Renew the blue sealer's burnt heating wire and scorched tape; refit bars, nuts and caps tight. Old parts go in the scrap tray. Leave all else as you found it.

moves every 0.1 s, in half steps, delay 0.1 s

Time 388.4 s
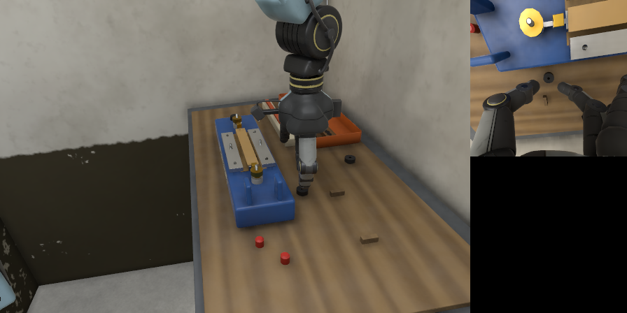C531 R527595390500600500505500600033t500471676i530625657m500527678r470624657e464442350

R503542505
R502536502
R500532500
R502528502
R502518502
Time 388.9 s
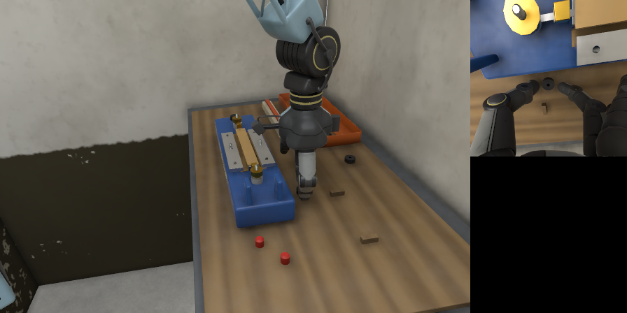C531 R528604390500600500505500600033t500471676i530625657m500527678r470624657e468447353

hold
hold
Rt500503500m500497500
Rt500505500m500496500
Rm500496500
Rt500505500m500496500
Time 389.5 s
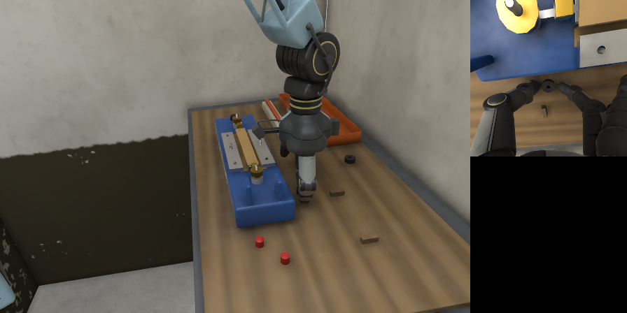C531 R528605390500600500505500600029t500472676i530625657m500524678r470624657e468447353

R501508504t500505500m500496500
Rt500506499m500496500
Rt500506499m500495500
Rt500507499m500495500
Rt500503499m500498499
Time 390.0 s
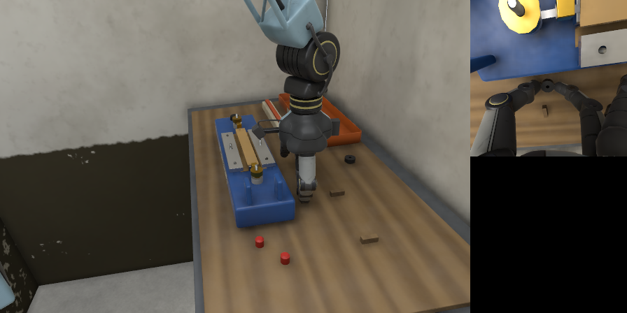C531 R528605390500600499505501600023t500473676i530625657m500519678r470624657e468447353

Rt500507498i500497503m500494497r500498501
Rt500510496i500493506m500488495r500494505
Rt500512496i500493506m500487495r500491507
R501498506i500492506r500493506
R501480504i500492506r500495503
